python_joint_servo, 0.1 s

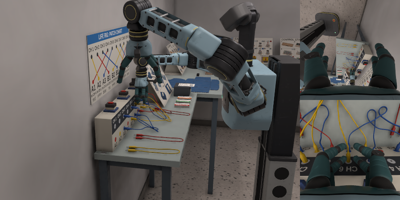R joints 96 59 -94 85 93 -92 -58, 522 -345 133, -1 0 -100, 10 100 0, 16, tips 18 -16 131, 19 15 131, -19 15 131, -19 -16 131. L joints 152 49 -123 82 -45 105 36, 439 273 404, 2 -20 -98, 100 8 0, 112, tips 19 66 131, 19 -66 131, -19 -66 131, -19 66 131. Torso joints 697. Base. Camera 289 1290 638, 11 -95 -29, -99 -11 -1
right.servo_j([1.682, 1.025, -1.635, 1.488, 1.631, -1.609, -1.012])
right.gripper.move(0.016)
right.move_thumb(0.018, -0.016, 0.131)
right.move_index(0.019, 0.015, 0.131)
right.move_middle(-0.019, 0.015, 0.131)
right.move_ring(-0.019, -0.016, 0.131)
left.servo_j([2.650, 0.856, -2.155, 1.430, -0.783, 1.835, 0.621])
left.gripper.move(0.112)
left.move_thumb(0.019, 0.066, 0.131)
left.move_index(0.019, -0.066, 0.131)
left.move_middle(-0.019, -0.066, 0.131)
left.move_ring(-0.019, 0.066, 0.131)
torso.move(0.697)
base.move(0.000, 0.000, 0.000)

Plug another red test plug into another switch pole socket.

right.servo_j([1.695, 0.990, -1.627, 1.619, 1.648, -1.618, -0.871])
right.gripper.move(0.008)
right.move_thumb(0.018, -0.012, 0.131)
right.move_index(0.019, 0.010, 0.131)
right.move_middle(-0.019, 0.009, 0.131)
right.move_ring(-0.019, -0.011, 0.131)
left.servo_j([2.650, 0.855, -2.155, 1.428, -0.783, 1.836, 0.620])
base.move(0.000, 0.000, 0.001)
